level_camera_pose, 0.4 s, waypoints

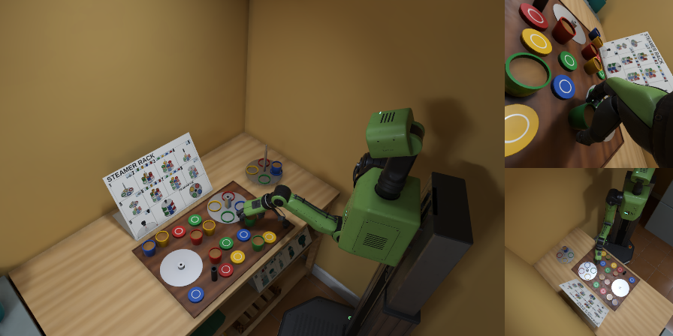R 48 1210 970, -3 94 34, -100 0 -9, 63, tips 15 8 124, 24 86 125, 7 86 125, -10 41 66. Base. Camera 1259, 3 69 73, 100 -4 0
R512803493497594534400500491063t500500500i500500500m500500500r500500500 B500500500

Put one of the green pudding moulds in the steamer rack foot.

R512802493497594534400500491048t500504500i500496500m499495500
